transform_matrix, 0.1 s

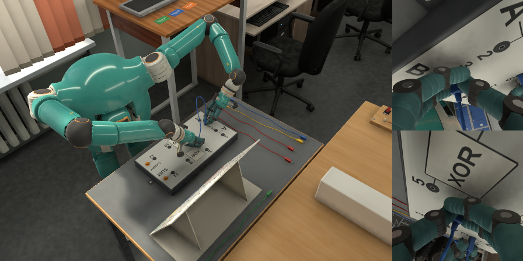R 348 267 63, -13 60 -79, -72 -61 -35, 0, tips 0 -9 145, 12 -5 141, -12 10 145. L 249 371 61, 0 -63 -78, 93 -29 24, 0, tips 0 8 144, 12 4 141, -12 -11 147. Base. Camera 1216 -145 1109, -64 30 -71, 47 88 -5
right matrix: 0.686 -0.716 -0.129 0.348 -0.518 -0.605 0.604 0.267 -0.511 -0.348 -0.786 0.063; gripper: 0.000; thumb: 0.000 -0.009 0.145; index: 0.012 -0.005 0.141; middle: -0.012 0.010 0.145
left matrix: 0.377 0.926 0.003 0.249 0.723 -0.293 -0.626 0.371 -0.579 0.238 -0.780 0.061; gripper: 0.000; thumb: 0.000 0.008 0.144; index: 0.012 0.004 0.141; middle: -0.012 -0.011 0.147
base: 0.000 0.000 0.000

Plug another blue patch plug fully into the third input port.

right matrix: 0.686 -0.716 -0.129 0.348 -0.523 -0.609 0.596 0.267 -0.505 -0.341 -0.792 0.053; thumb: 0.000 0.016 0.130; index: 0.012 -0.015 0.135; middle: -0.012 -0.017 0.130
left matrix: 0.376 0.927 0.001 0.249 0.727 -0.294 -0.620 0.372 -0.574 0.234 -0.785 0.051; thumb: 0.000 -0.018 0.127; index: 0.012 0.014 0.135; middle: -0.012 0.015 0.134
